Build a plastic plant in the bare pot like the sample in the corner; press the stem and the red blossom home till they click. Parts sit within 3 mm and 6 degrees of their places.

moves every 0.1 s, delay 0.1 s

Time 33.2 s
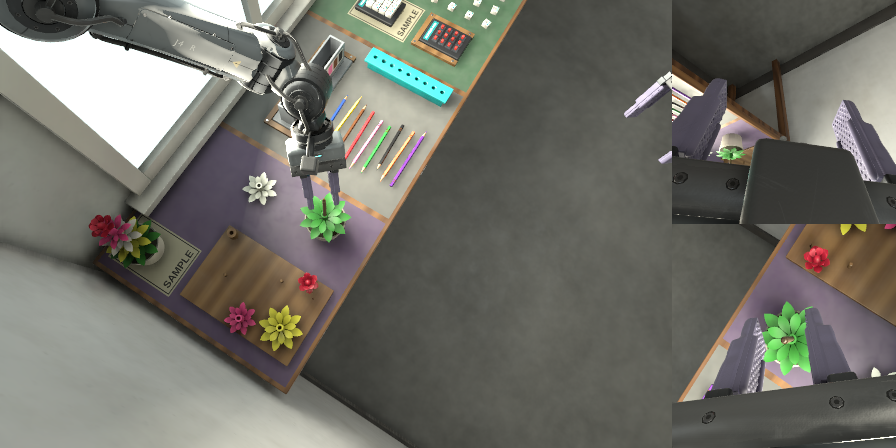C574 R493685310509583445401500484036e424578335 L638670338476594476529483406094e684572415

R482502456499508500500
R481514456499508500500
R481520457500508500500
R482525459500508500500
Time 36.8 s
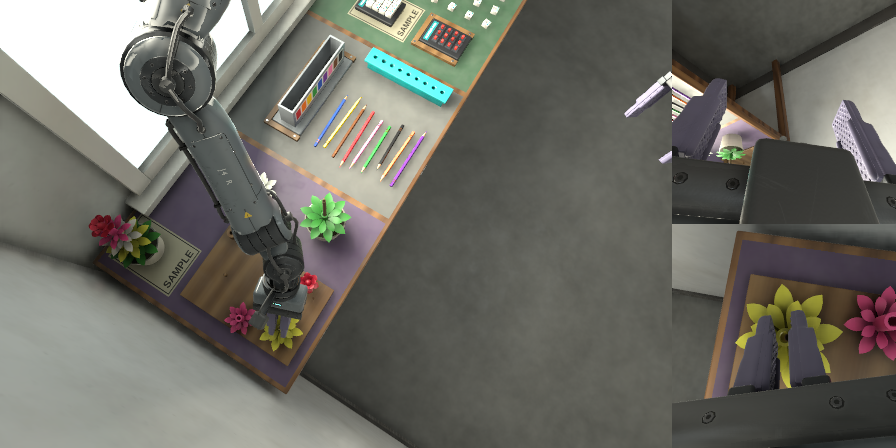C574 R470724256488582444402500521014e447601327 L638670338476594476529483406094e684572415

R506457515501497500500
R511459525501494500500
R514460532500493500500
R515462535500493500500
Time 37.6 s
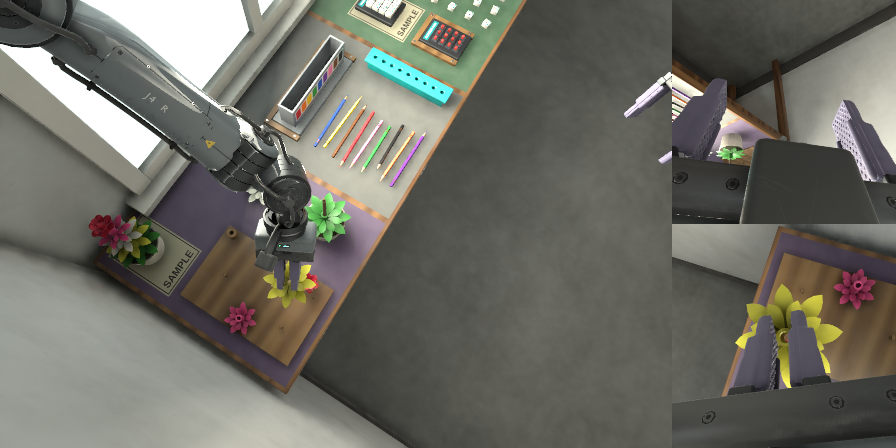C574 R480687279497582443400500505014e425572330 L638670338476594476529483406094e684572415

R519482545500491500500
R520492548500491500500
R521500549500491500500
R519504547500491500500
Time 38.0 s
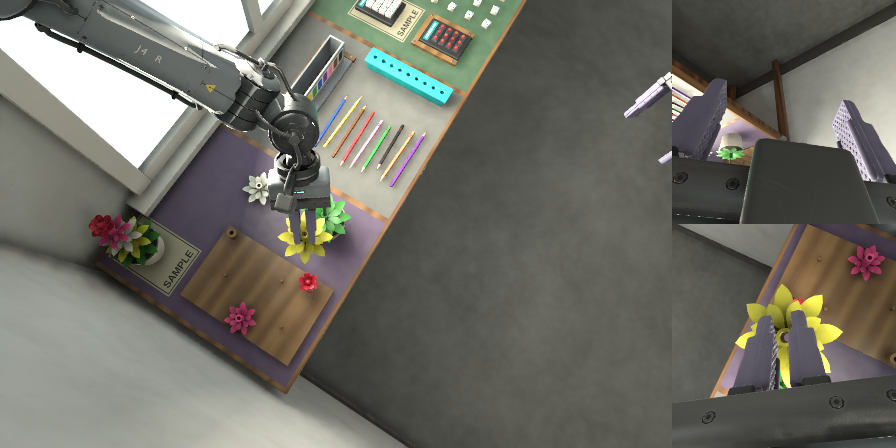C574 R489680299505583444400500491014e423573333 L638670338476594476529483406094e684572415

R515505537500492500500
R510504524499495500500
R505502511
R502501504500499500500
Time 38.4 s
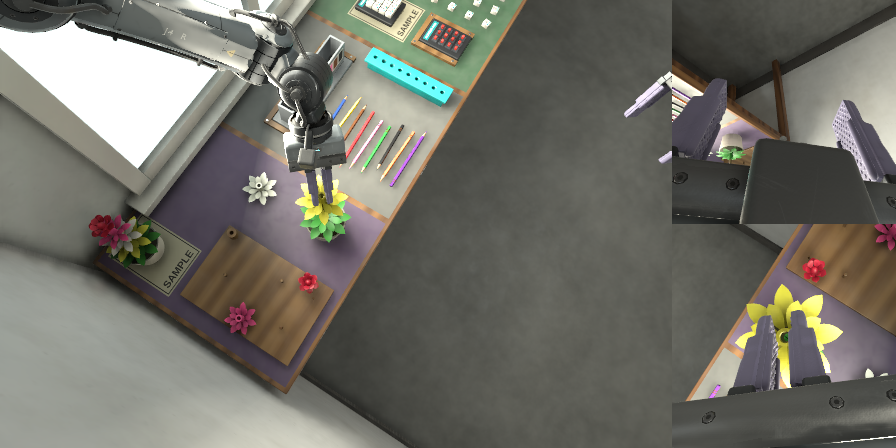C574 R494682314510582444402500481014e425581337 L638670338476594476529483406094e684572415

hold
hold
R500504500
R500507500
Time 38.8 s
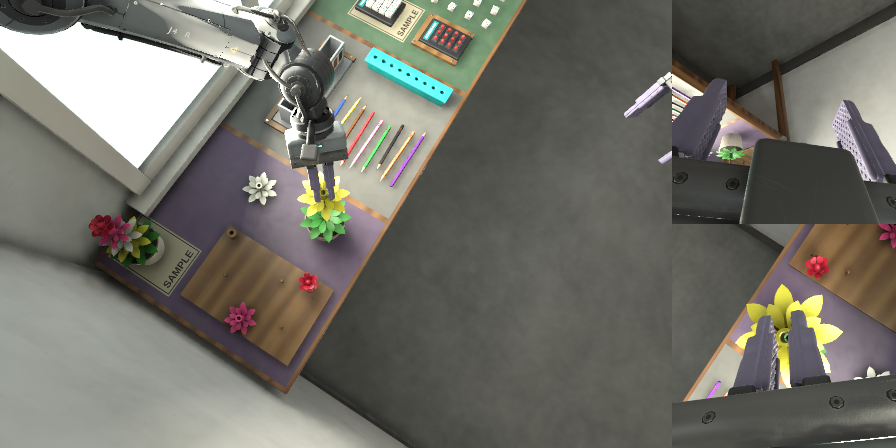C574 R495682314511582444402499481014e425581337 L638670338476594476529483406094e684572415

R500511500
R500516500
R500523500
R500530500e510516501
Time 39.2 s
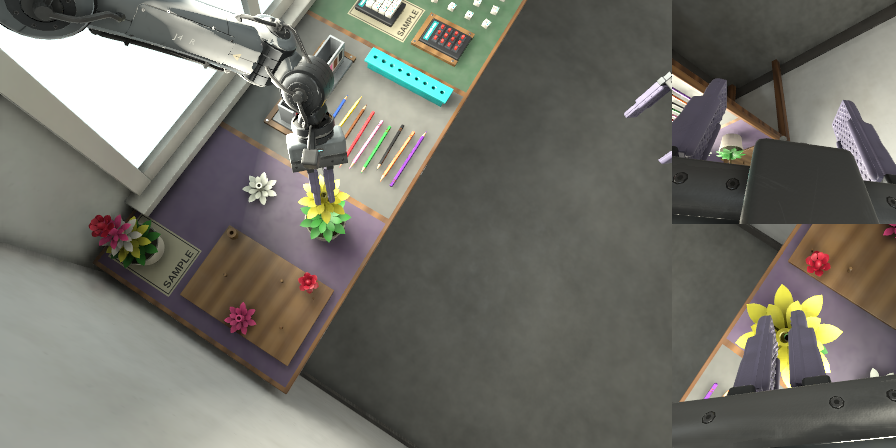C574 R495688314510582444402499481014e427585338 L638670338476594476529483406094e684572415

R500537500e513520502
R500540499e514523505
R500535501e512520505
R500525501500500500522
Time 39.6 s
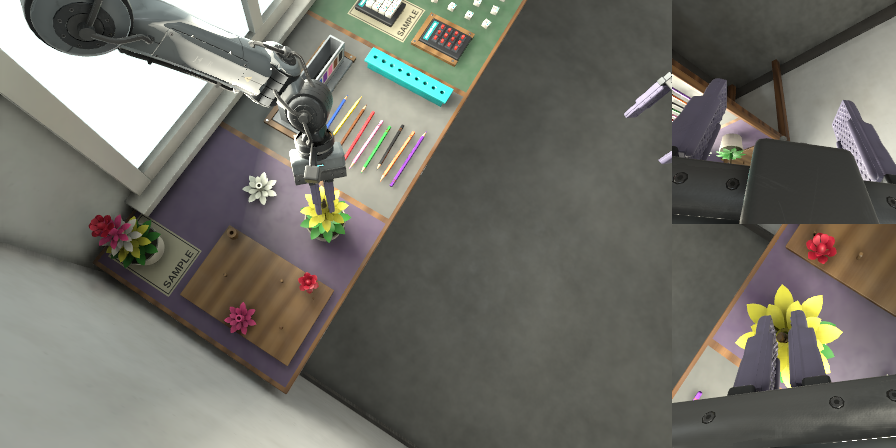C574 R495705314511582444402500481014e433595340 L638670338476594476529483406094e684572415

R500513500
hold
hold
hold
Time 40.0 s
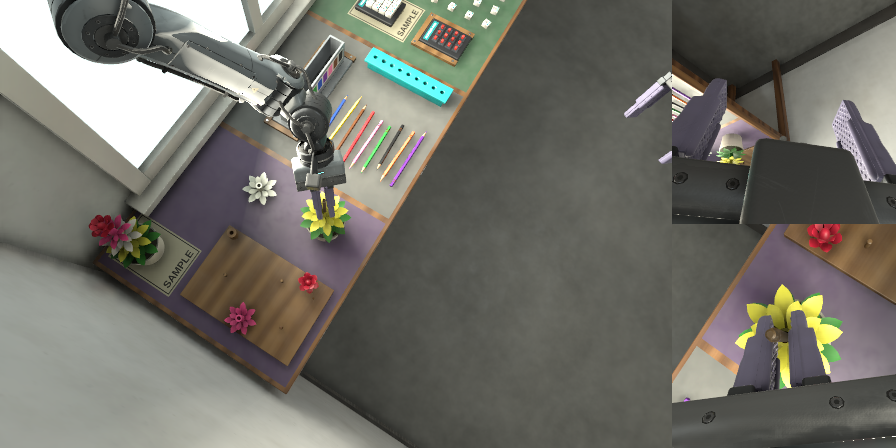C574 R495710314511582444402500481021e434597340 L638670338476594476529483406094e684572415

hold
hold
hold
R500490500
R500478500
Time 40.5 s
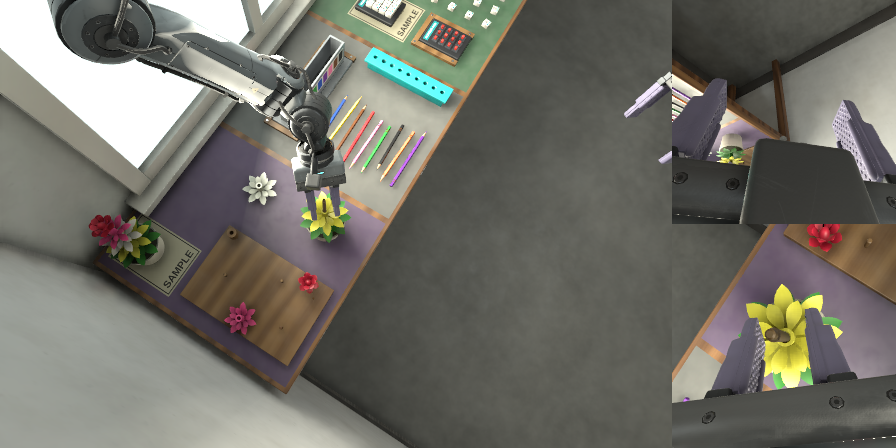C574 R495709314511582444402500481036e434596340 L638670338476594476529483406094e684572415

R499465499
R499456500
R495453502500501500500
R489457506500503500500
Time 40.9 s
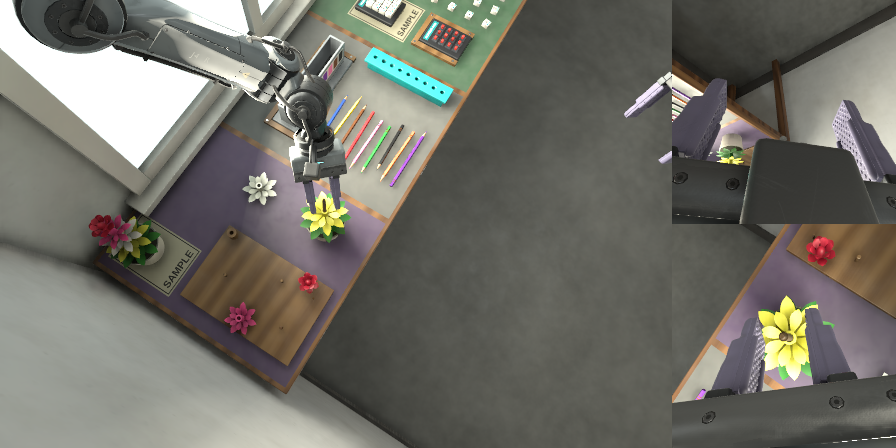C574 R494692314510583444402500481036e427585337 L638670338476594476529483406094e684572415

R480472511500509500500
R472489515501514500500
R466503519501517500500
R463513520500518500500
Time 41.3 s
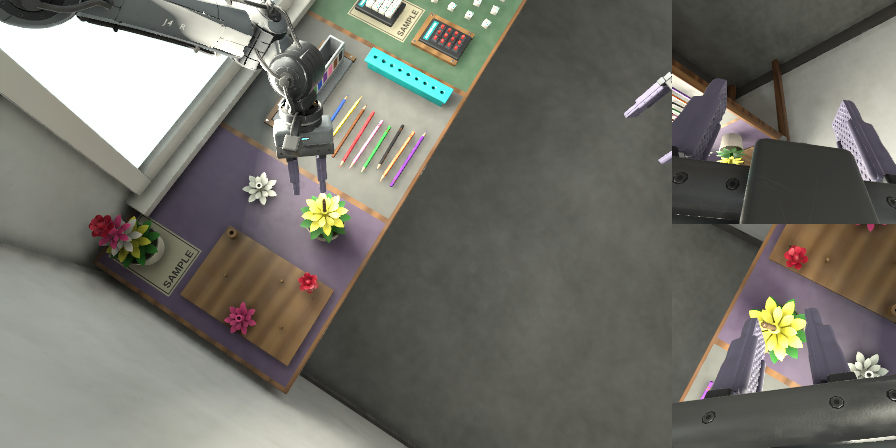C574 R484683320502583445400500496036e423580340 L638670338476594476529483406094e684572415

R463523521500517500500
R465530520501516500500
R469536518501514500500
R473540516501513500500
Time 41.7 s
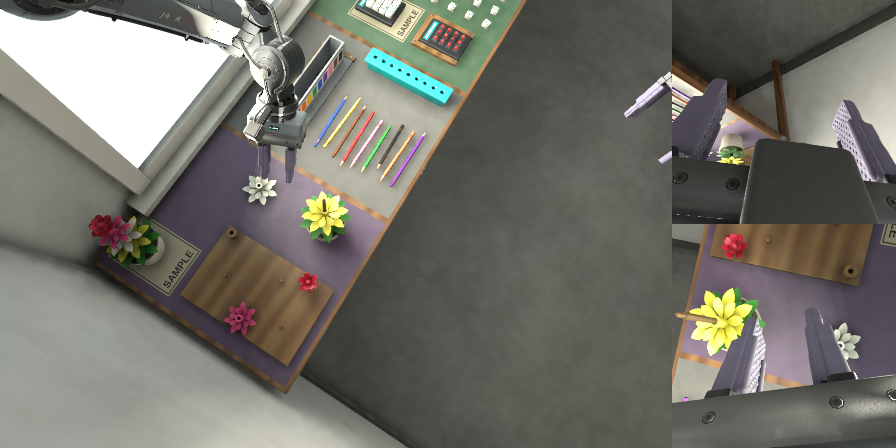C574 R468694329488584447402500522036e424585345 L638670338476594476529483406094e684572415

R476540514501513500500
R478539512501512500500
R481540511501509500500
R486539509500505500500e512520509
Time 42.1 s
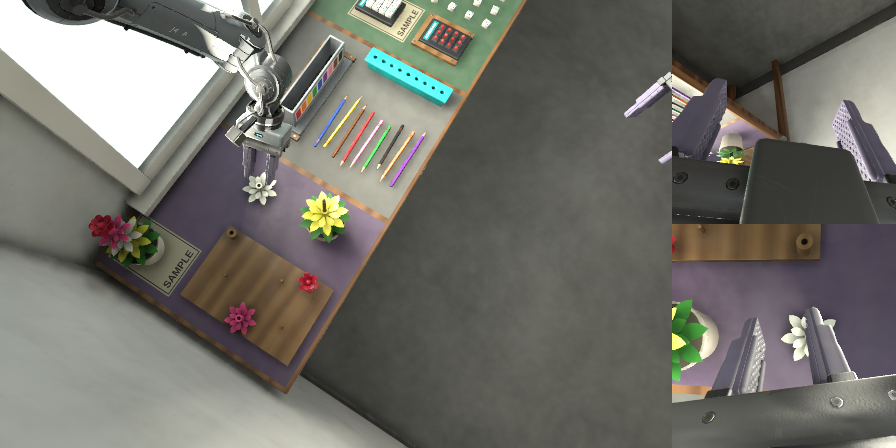C574 R458712335479584450408500540036e428594350 L638670338476594476529483406094e684572415

R492531506501502500500
R497522502501501500500
R499511500
hold
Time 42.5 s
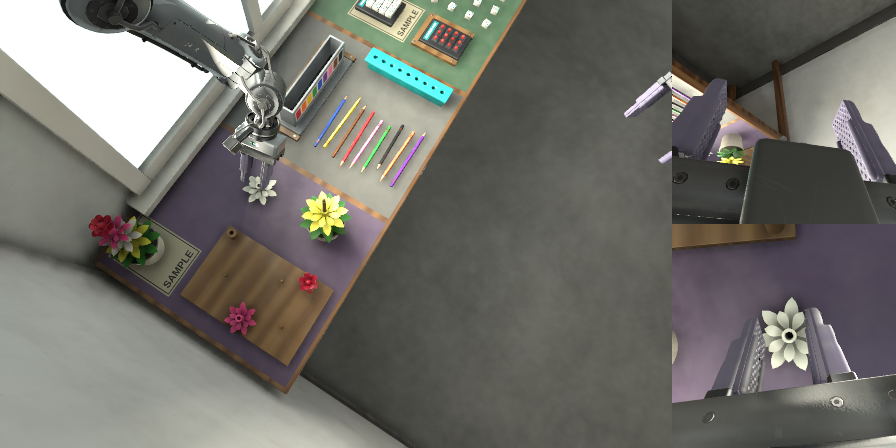C574 R454724337477584451410500543036e432600353 L638670338476594476529483406094e684572415

hold
hold
R500509500500500500489
R500517500
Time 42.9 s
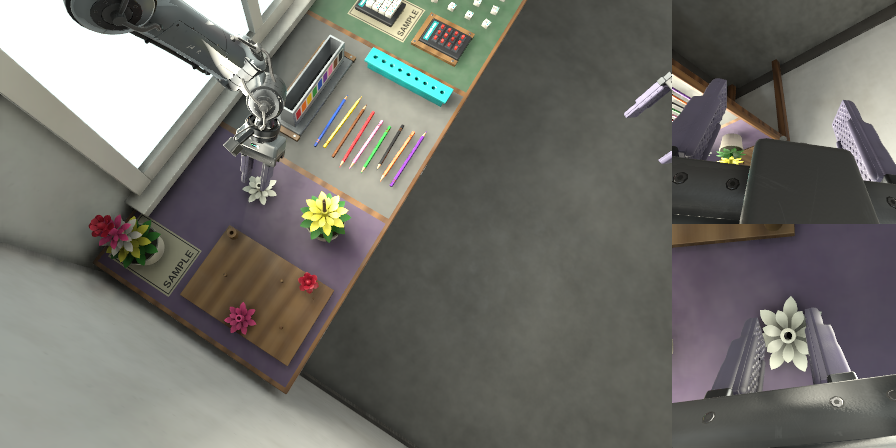C574 R454726337477584452410500543036e432601353 L638670338476594476529483406094e684572415

R501518500
R500515499
R499508499
hold
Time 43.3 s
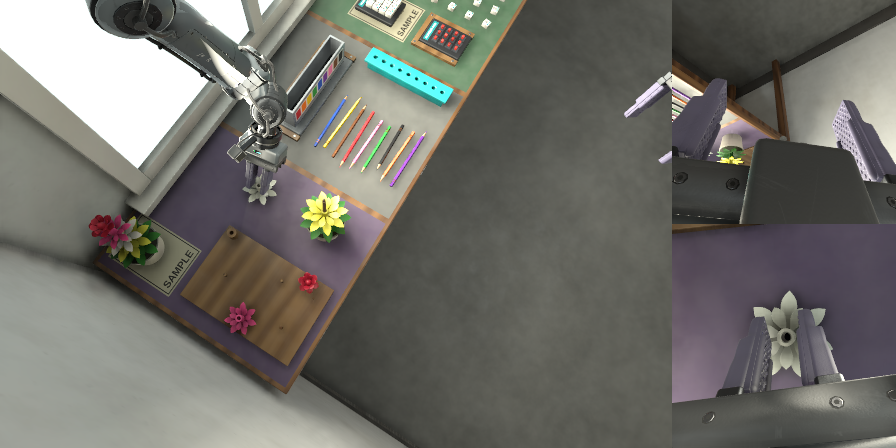C574 R454732337477584452410500543025e436605355 L638670338476594476529483406094e684572415

hold
R500500500500500500486
hold
hold
hold
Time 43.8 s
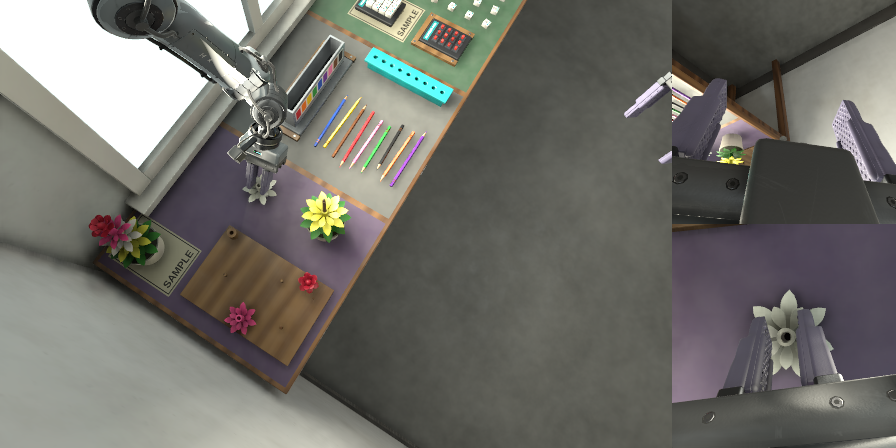C574 R454732337477584452410500543014e436605355 L638670338476594476529483406094e684572415

hold
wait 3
R500490500
R500479500
R499469500
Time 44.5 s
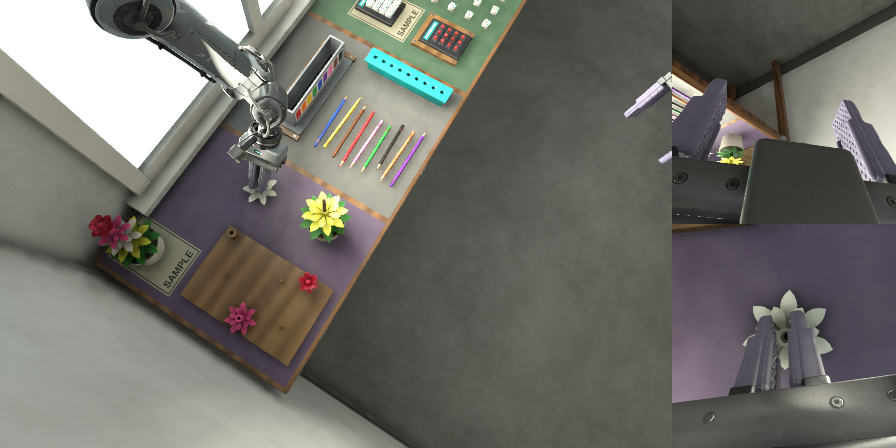C574 R455729337477584452410500543013e433602354 L639670338476594476529483406094e684572415

R501461499500499500500
R507455496500497500500
R512452493500494500500
R516452490499492500500
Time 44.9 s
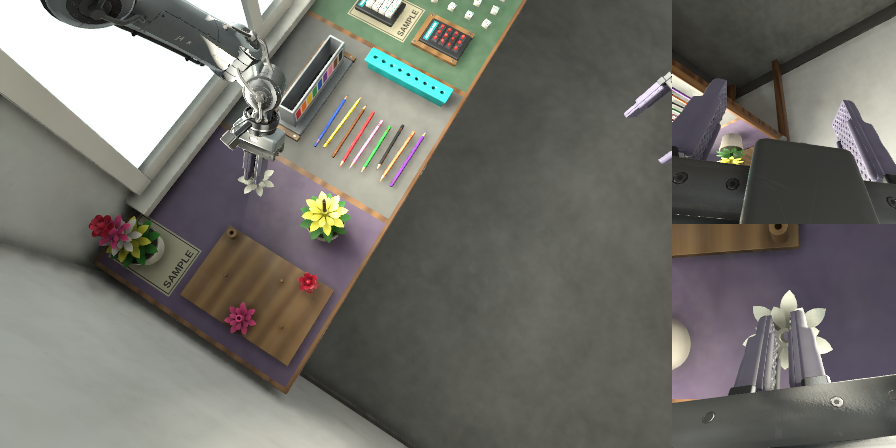C574 R457711336479585451408500540013e426590348 L638670338476594476529483406094e684572415

R518453489499492500500
R520454488500491500500
R521456487500490500500
R526464485499488500500
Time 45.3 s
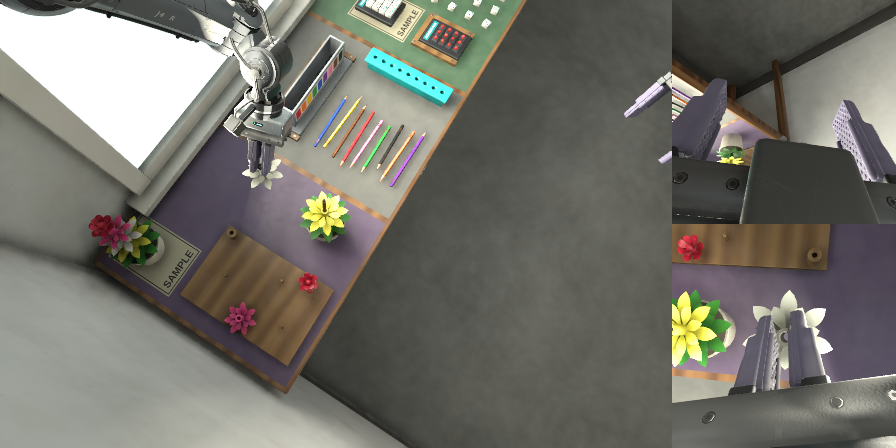C574 R465690331485585449404500527013e421579343 L638670338476594476529483406094e684572415

R532473482499485500500
R538485479499483500500
R539496478500483500500
R539502478500483499500
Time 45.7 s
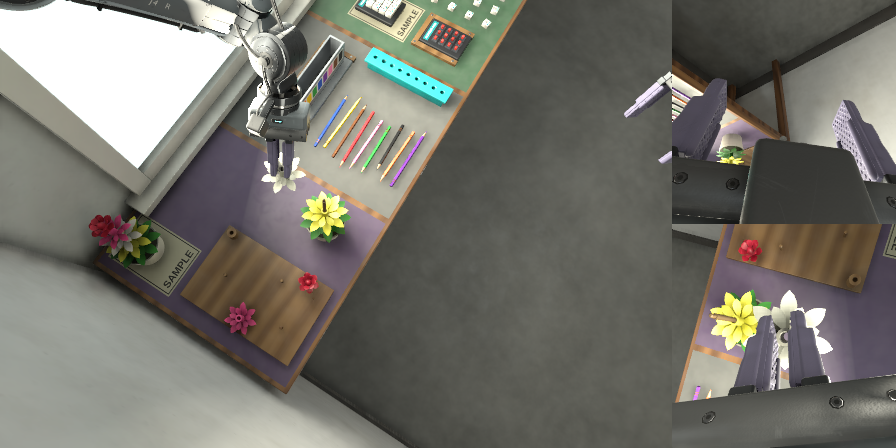C574 R479680323497584446400500505013e422577339 L638670338476594476529483406094e684572415

R536504480500484499500
R528504485500487500500
R519502490500491500500
R509501495
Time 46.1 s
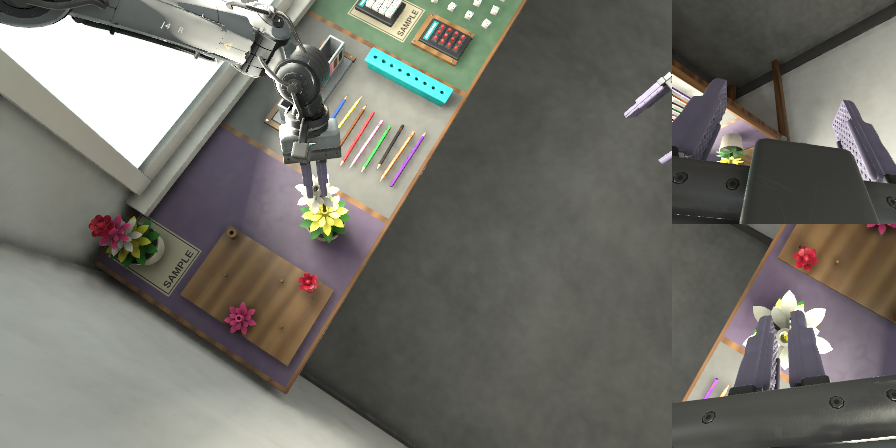C574 R493682315509584447401500483013e424579336 L638670338476594476529483406094e684572415

hold
hold
hold
R500503501
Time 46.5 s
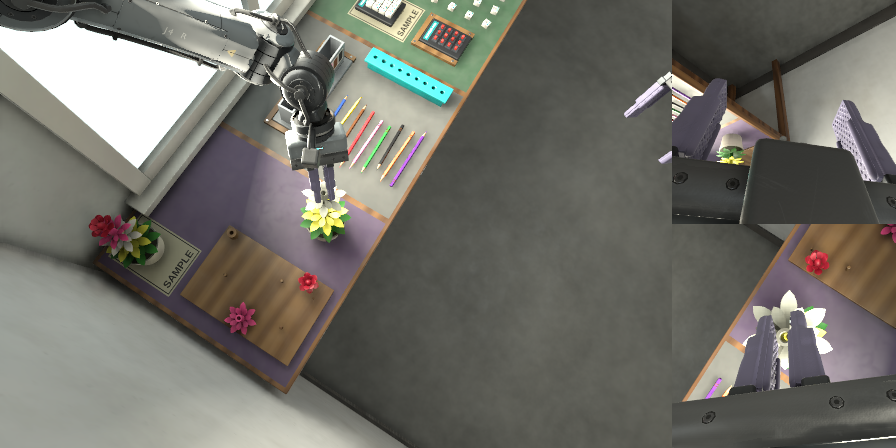C574 R495682314510584447402500481013e424579336 L638670338476594476529483406094e684572415

R500507501
R500510501
R500512500
R500515500e505508498
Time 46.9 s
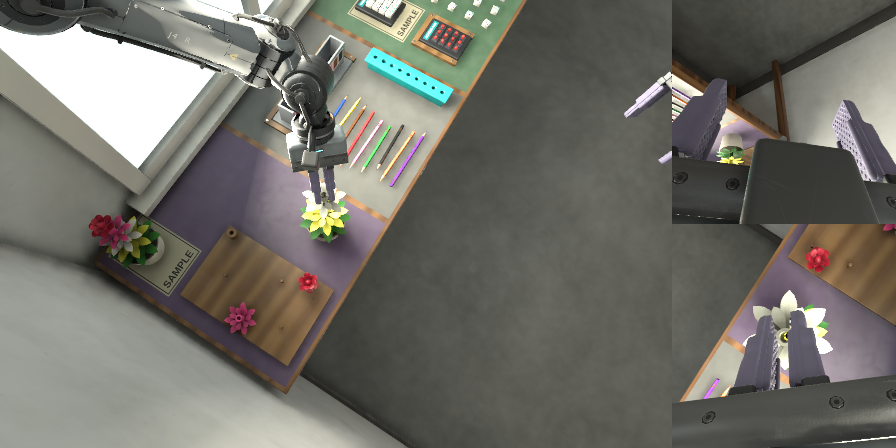C574 R495686314510584447402500481013e425581337 L638670338476594476529483406094e684572415

R500519500
R500525499
R500530501
R500526501
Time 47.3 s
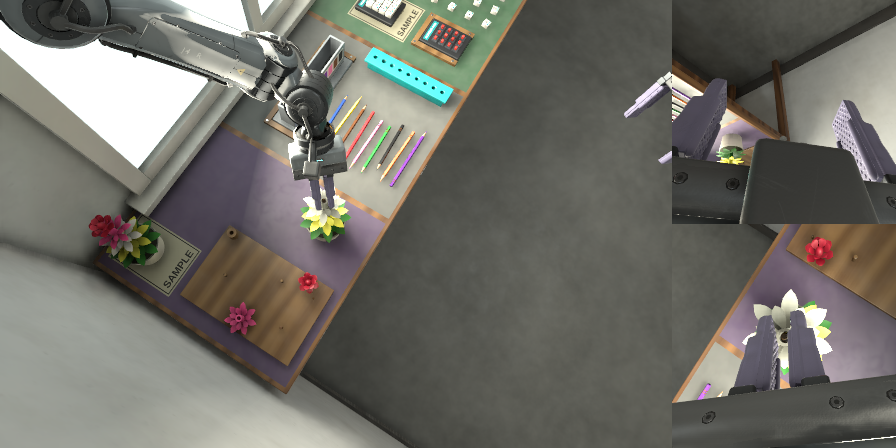C574 R495697314510584447402500481013e429588337 L638670338476594476529483406094e684572415

R500518500500500500522
R500509500
hold
hold
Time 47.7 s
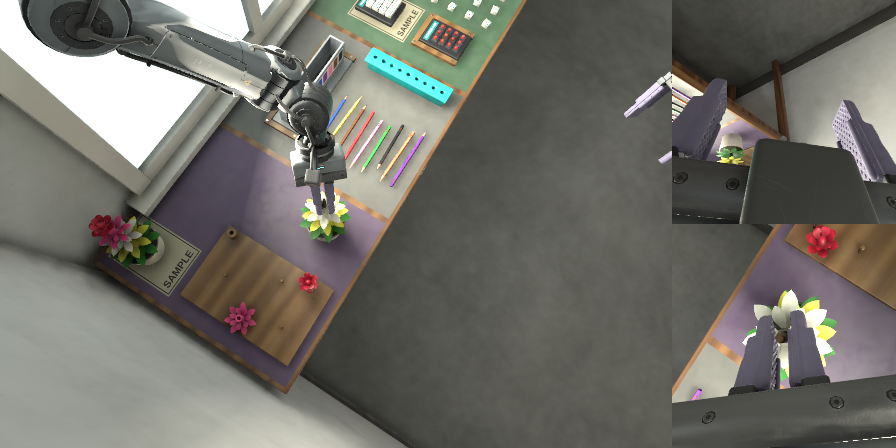C574 R495702314510584447402500481016e431591338 L638670338476594476529483406094e684572415

hold
hold
hold
hold
R500489500
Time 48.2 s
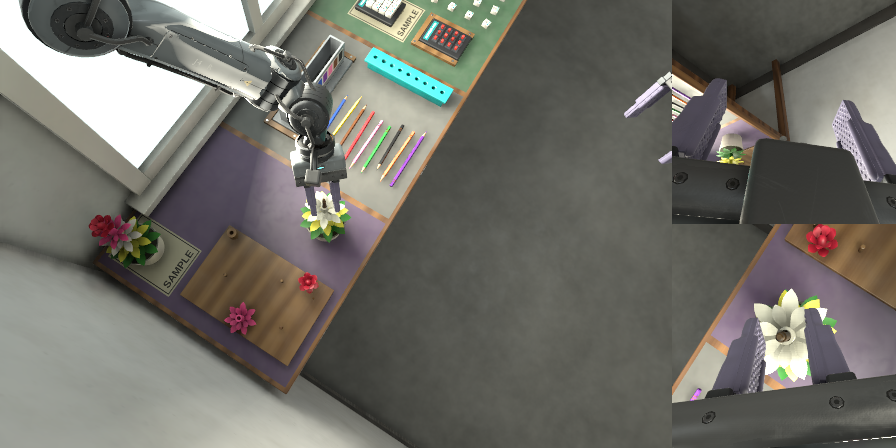C574 R495702314510584447402500481035e431591338 L638670338476594476529483406094e684572415

R499476499
R497463497500500500503
R495456493
R485466482500506500500
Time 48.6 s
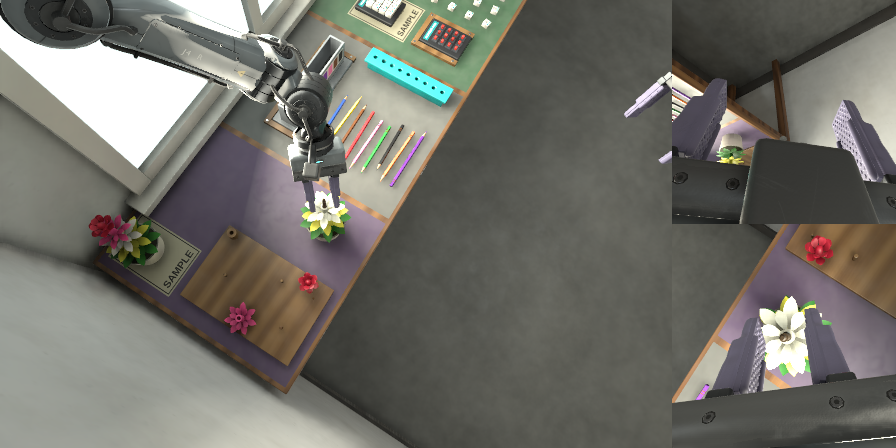C574 R494690313510584447402500481035e425580336 L638670338476594476529483406094e684572415

R474483470499512500500
R469499463499513500500
R466511461499512500500
R466519461499513500500
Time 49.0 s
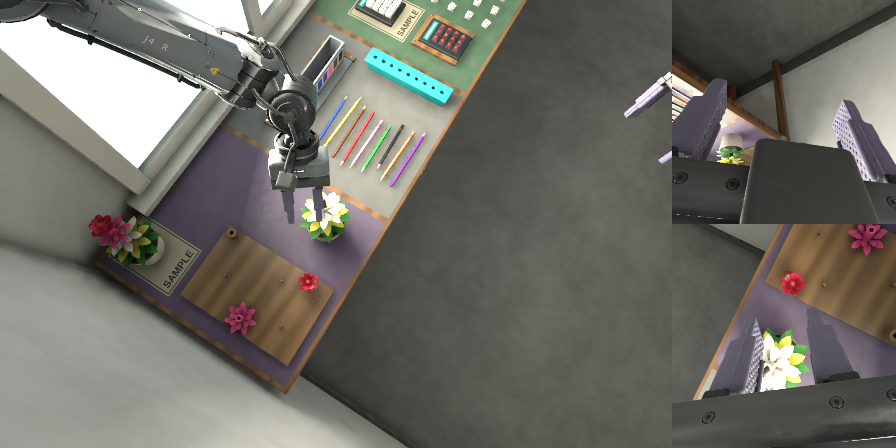C574 R482684300501584445400500497038e423571333 L638670338476594476529483406094e684572415

R467523463500514500500
R469526465500514500500
R469528466499514500500
R470529467499514500500
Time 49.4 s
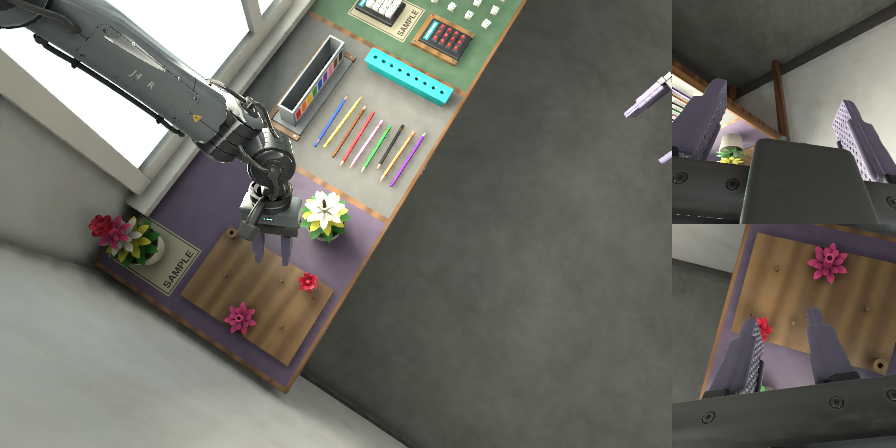C574 R467695283490583445402500518038e425576332 L638670338476594476529483406094e684572415

R471529467500513500500
R472527469500513500500
R473527472499513501500
R478529475499510501500
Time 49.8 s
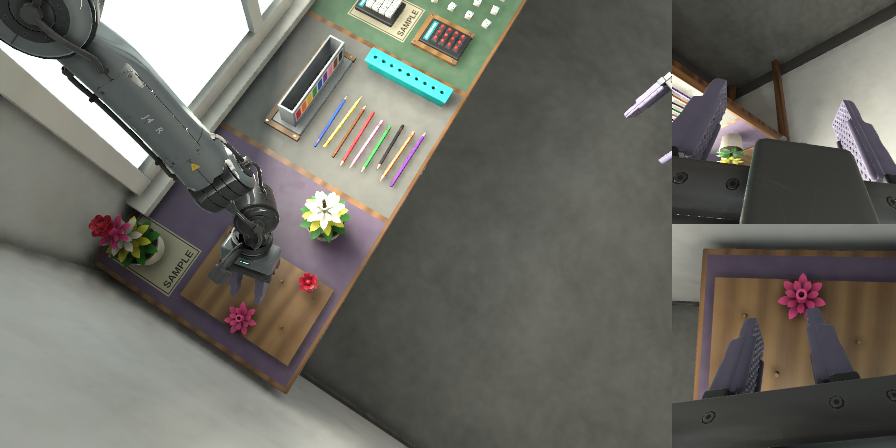C574 R454708269479583448408500538038e432587331 L638670338476594476529483406094e684572415

R483530479500507500500
R489527488
R495521495
R498512499
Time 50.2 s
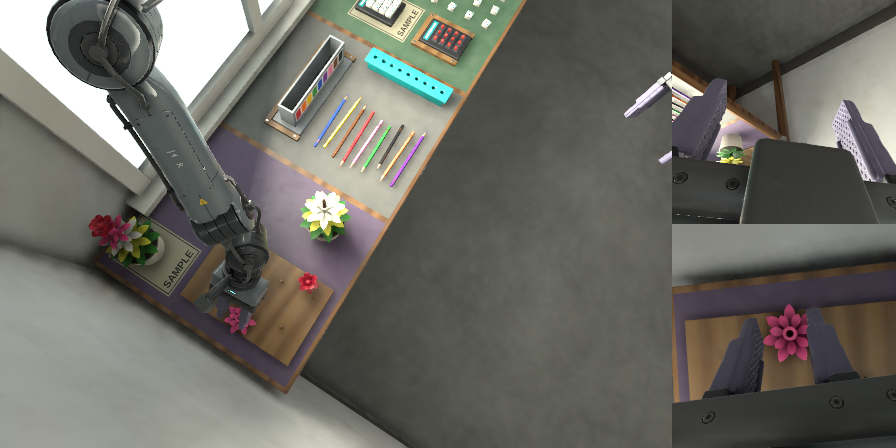C574 R448721261474583450411500546038e442598330 L638670338476594476529483406094e684572415

hold
hold
hold
R501509499500500500486
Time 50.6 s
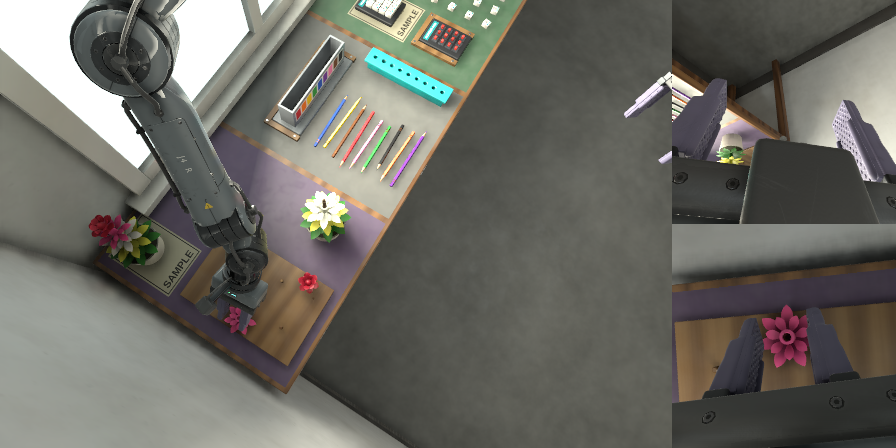C574 R447722261474582450411500546038e442599330 L638670338476594476529483406094e684572415

R501517498
R501518499
R500515500
R499509500
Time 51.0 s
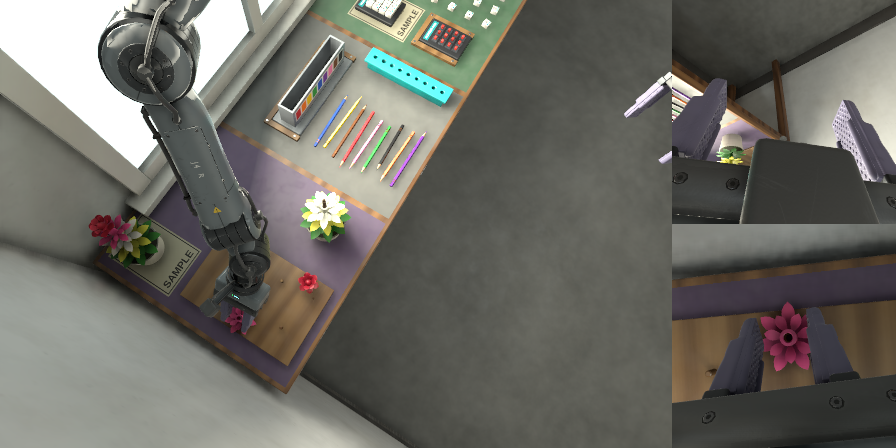C574 R448729261474583450411500546026e450605331 L639670338476594476529483406094e684572415

hold
hold
R500499500500500500487
hold
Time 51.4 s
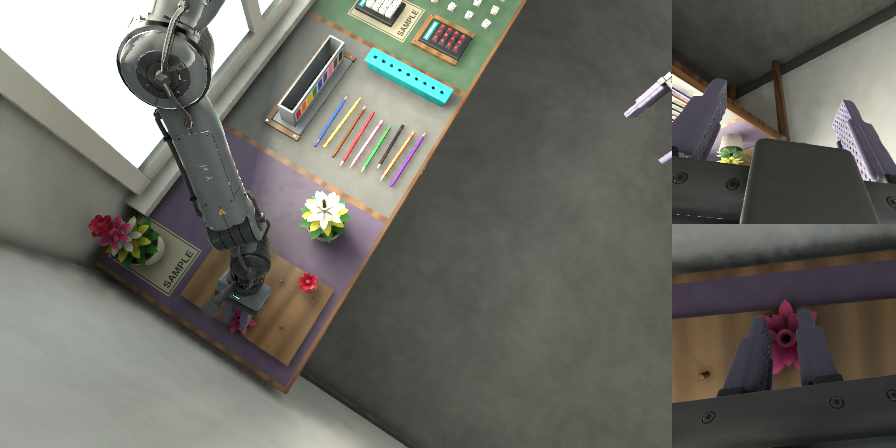C574 R447730261474582450411500546018e451606331 L638670338476594476529483406094e684572415

hold
hold
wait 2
R500491500
R500479500
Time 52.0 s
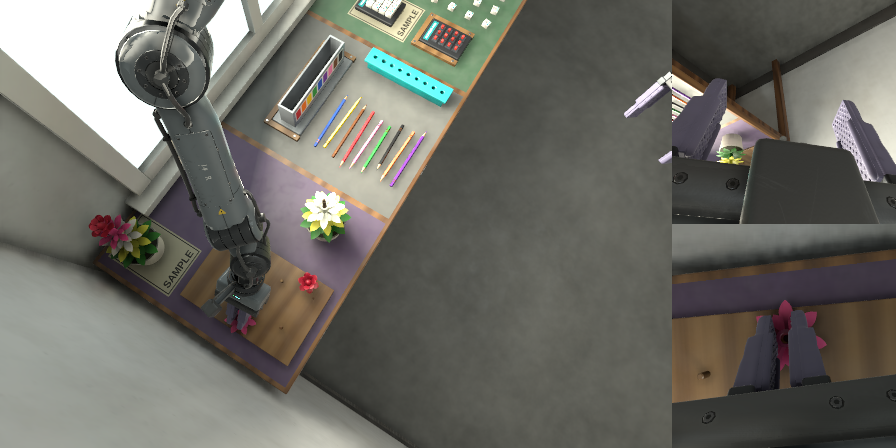C574 R448729261474583450411500546014e449604331 L639670338476594476529483406094e684572415

R499468500
R502462503e470467495
R509462510500497500500
R516464518500493500500
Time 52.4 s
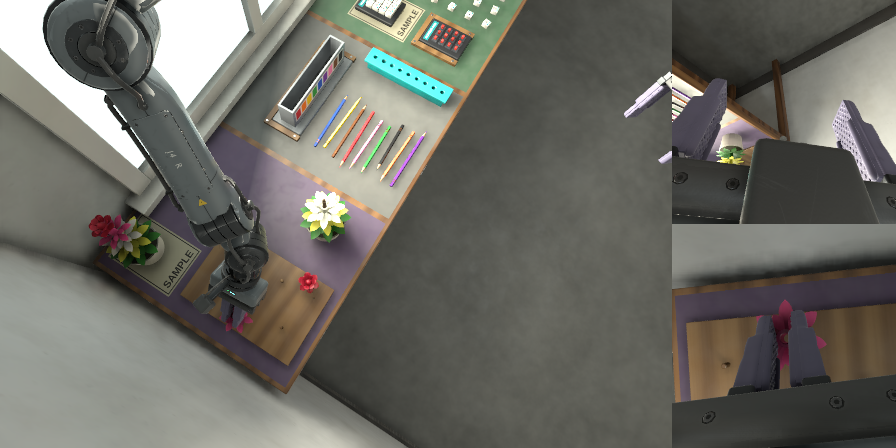C574 R449713263475582449410500544014e436591329 L638670338476594475529483406094e684572415

R522466526500491500500
R525468529500489500500
R526468529500488500500
R526468529500489500500
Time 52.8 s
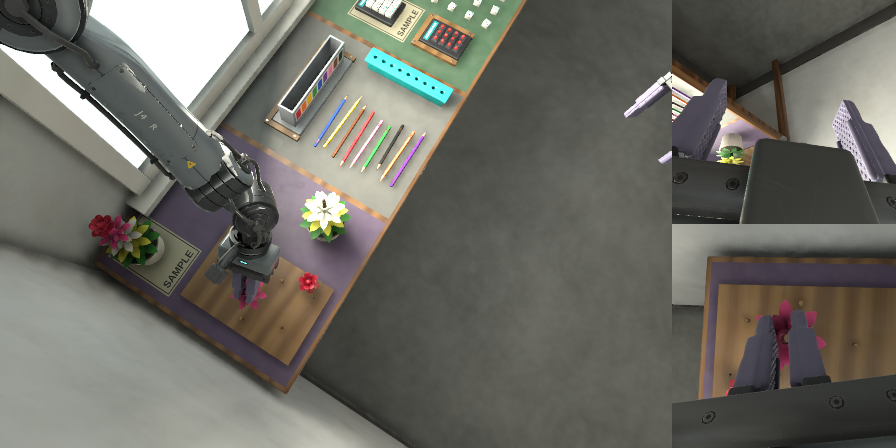C574 R460698275483582446405500530014e426577331 L638670338476594476529483406094e684572415

R526468530500489500500
R527469530500488500500
R528473532500487500500
R531478534500486500500
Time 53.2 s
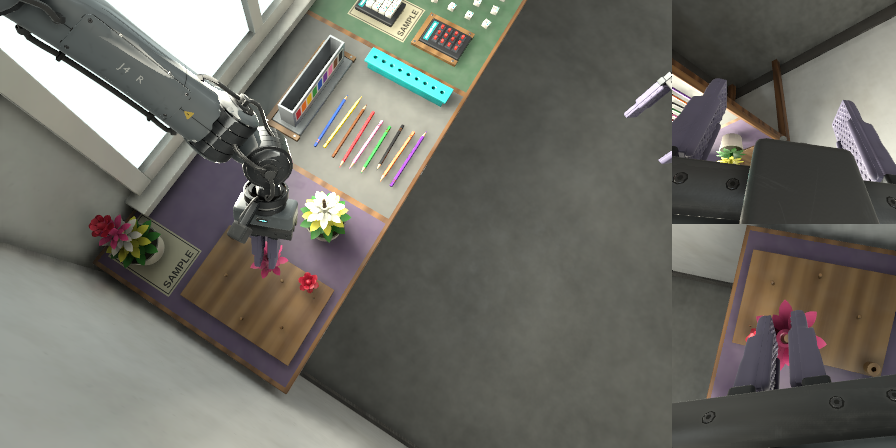C574 R472684288493582444401500512014e422567332 L638670338476594476529483406094e684572415

R533487536500486500500
R533496538500487500500
R534502538500487500500
R532505536500487500500
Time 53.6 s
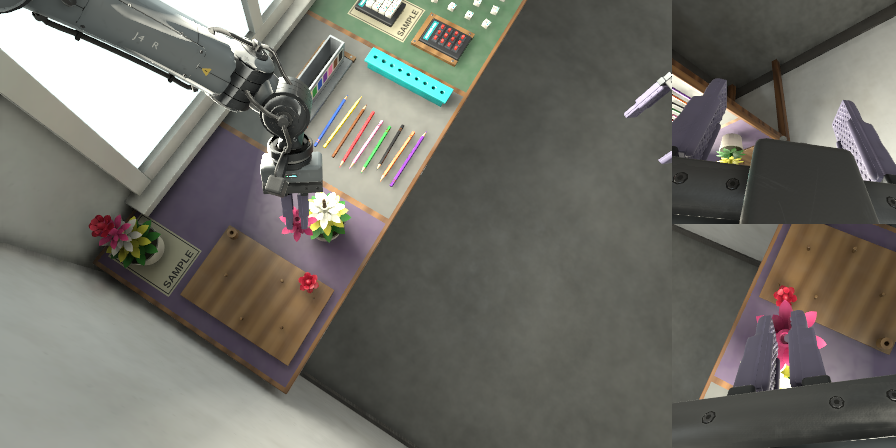C574 R487681305504583444400500492014e423573334 L638670338476594476529483406094e684572415

R525504528499490499500
R516503519499494499500
R508502509500497500500
hold
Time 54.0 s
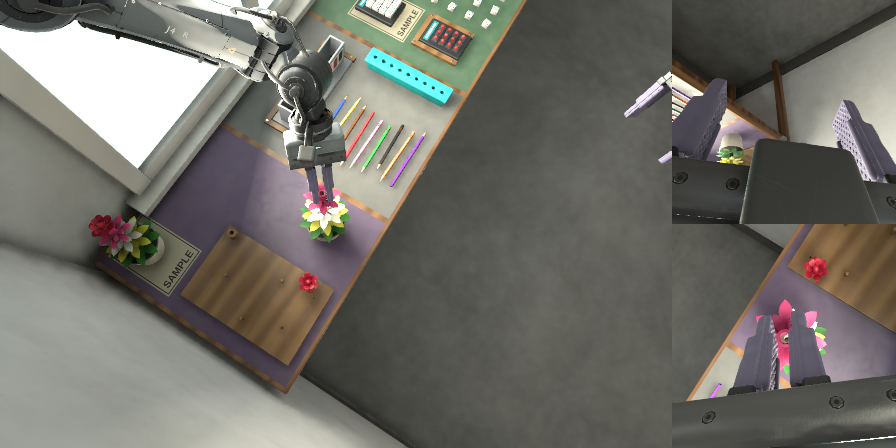C574 R494682314511582444402500481014e425580337 L638670338476594476529483406094e684572415

hold
R500500500
hold
R500500500499500497500
R500501500498500494500
